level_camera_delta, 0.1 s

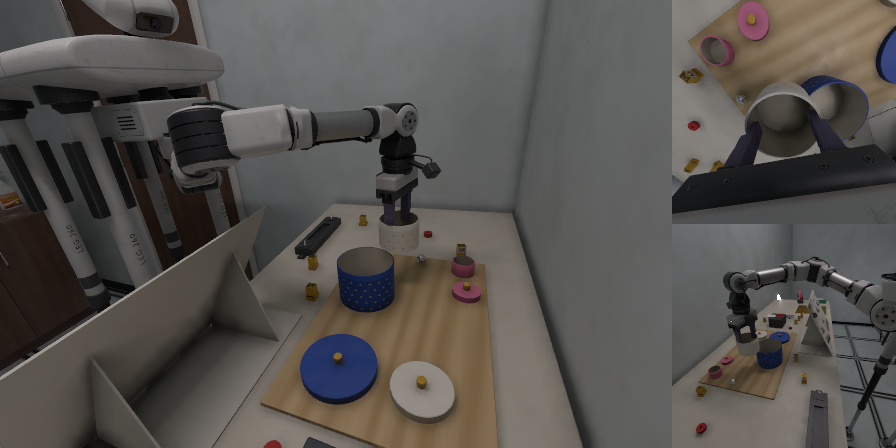R 118 290 637, 0 100 0, -60 0 -80, 65. Base. Camera 461, -4 40 91, 100 9 0

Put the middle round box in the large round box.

R500503500500500500503 B500500500
